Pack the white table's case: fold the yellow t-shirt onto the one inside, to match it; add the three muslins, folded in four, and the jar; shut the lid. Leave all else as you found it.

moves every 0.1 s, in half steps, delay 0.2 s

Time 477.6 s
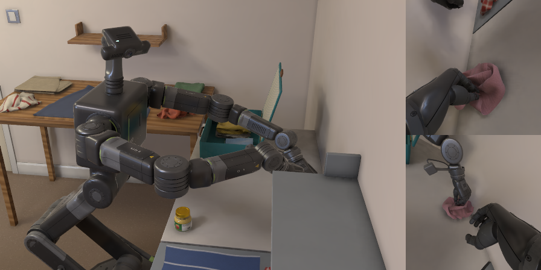C527 R573707554511599508580487558026t515526624i521567625m504567625r487568621l472570609e479661502 L598738593522597504461505592000t514458626i521449626m503450627r488453622l473451609e519676659

Lm504514493
Lm503514492
hold
hold
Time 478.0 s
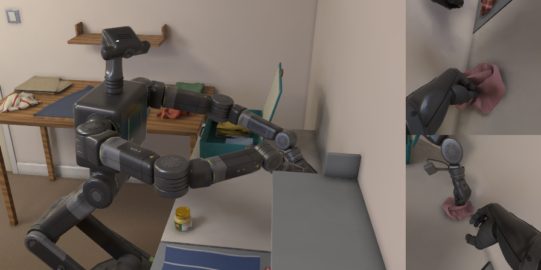C527 R573707554511599508580487558026t515526624i521567625m504567625r487568621l472570609e479661502 L598738593522597504461505592000t513454625i522449626m503449627r488453622l473451609e519676659

Li496524488
hold
L496492501
L494482500
L492470501
L490464502
L491462504m502516491
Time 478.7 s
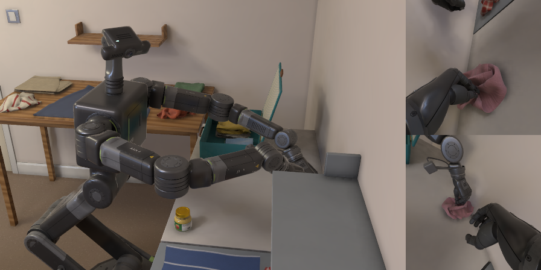C527 R573707554511599508580487558026t515526624i521567625m504567625r487568621l472570609e479661502 L598737593522597504461505592000t513454624i522450626m503449627r488453622l473451609e519675660

L490462502
L492466501
L494480500
hold
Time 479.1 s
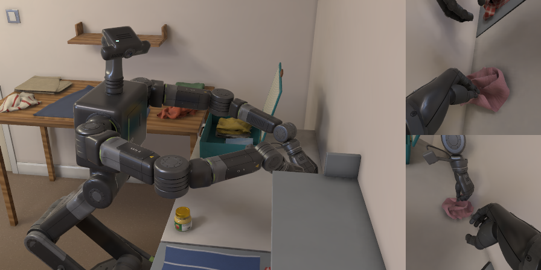C527 R573707554511599508580486558026t515526624i521567625m504567625r487568621l472570609e479661502 L596730593522597504461505592000t513453624i522450626m504449627r488453622l473451609e520671664

hold
hold
hold
hold
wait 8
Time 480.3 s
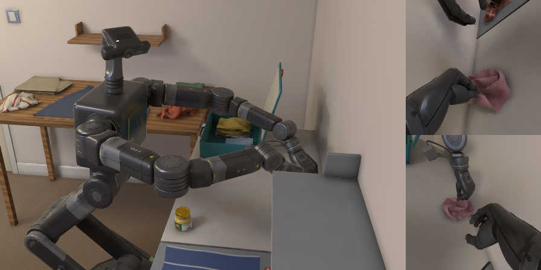C527 R573707554511599508580487558026t515526624i521567625m504567625r487568621l472570609e479661502 L596728594522597504461505592000t513453624i522450626m504449628r488453622l473451609e520670665

hold
hold
hold
hold
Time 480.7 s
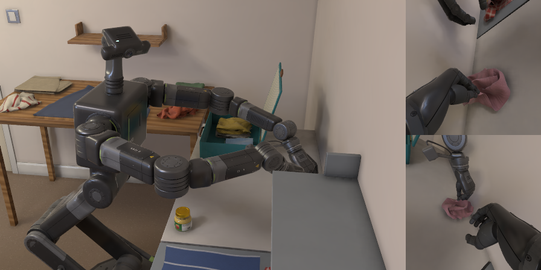C527 R573707554511599508580487558026t515526624i521567625m504567625r487568621l472570609e479661502 L596728594522597504461505592000t513453624i522450626m504448628r488453622l473451609e520670665

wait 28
R489496494510510498500t500497500i500503500m500503500r500503500l500503500 L493480503499496503500
R479494485518520497500 L486462503500494504500
R470494480523528497500 L483448505500492506500
R468492480525528498500 L477448503500490506500e502462514
R469494482525528498500 L478450505500490506500
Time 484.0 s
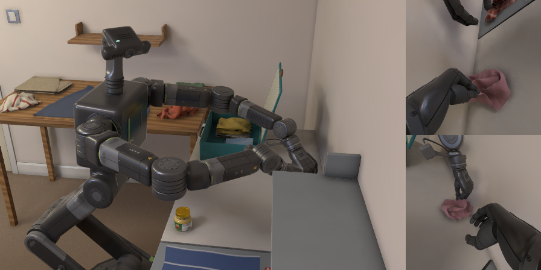C527 R572707553513598512583483553030t515524624i521570625m504569625r487570621l472572609e476661499 L595725594521598504459504591000t513453624i522450626m504448628r488453622l473451609e520668666

R472494483525526497500 L477448507500490506500
R471494488523526497500e463498467 L476448505501490508500
R470492489523526499500e465498471 L475446508501490508500
R468490489527524502500e463502472 L473444507501488508500
